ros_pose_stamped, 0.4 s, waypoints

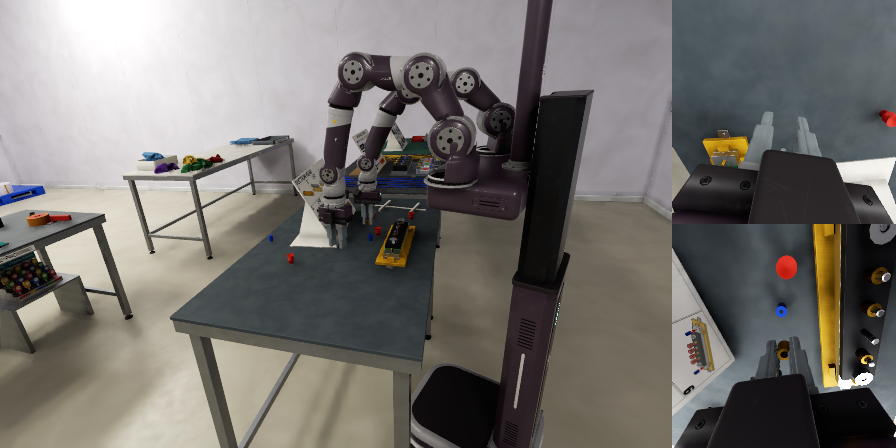R 434 14 95, 1 1 -100, -94 -34 -1, 15. L 376 275 122, 0 0 -100, 100 9 0, 27. Base. Camera -248 1032 569, 59 -72 -36, -79 -61 -7
right_pose: {position: {x: 0.4339, y: 0.0142, z: 0.0954}, orientation: {x: -0.819, y: 0.573, z: -0.003, w: 0.006}}
right_gripper: {position: 0.0147}
left_pose: {position: {x: 0.3757, y: 0.2753, z: 0.1222}, orientation: {x: 0.673, y: 0.739, z: -0.001, w: 0.002}}
left_gripper: {position: 0.0269}
base: {forward: 0.0000, left: 0.0000, turn_left: 0.000}

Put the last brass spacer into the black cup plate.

right_pose: {position: {x: 0.3384, y: -0.0078, z: 0.1160}, orientation: {x: -0.819, y: 0.573, z: 0.001, w: 0.001}}
right_gripper: {position: 0.0000}
left_pose: {position: {x: 0.3757, y: 0.2753, z: 0.1223}, orientation: {x: 0.673, y: 0.739, z: 0.000, w: 0.002}}
